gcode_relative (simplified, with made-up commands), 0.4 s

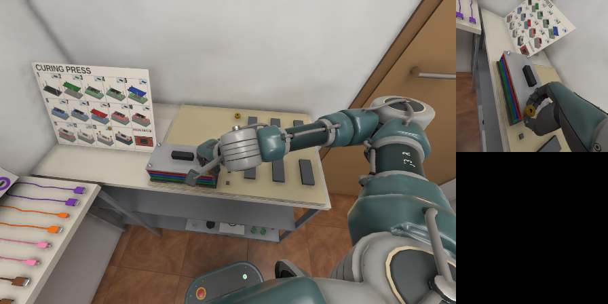R 405 -56 107, 1 1 -100, 94 35 1, 19, tips 15 31 124, 24 65 125, 6 64 125, -10 42 56, -22 42 51. Base. Head -17 53. Camera 123 -25 571, 57 -17 -80, -29 -96 0

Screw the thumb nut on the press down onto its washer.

G91 G1 X0.5 Y1.5 Z-0.2 A0.2 B0.2 C-41.4 S20.7
M100 (thumb) -2.1 -15.1 4.2
M100 (index) 1.3 9.0 2.2
M100 (middle) 0.4 8.5 3.2
M100 (ring) 0.3 -1.1 0.1
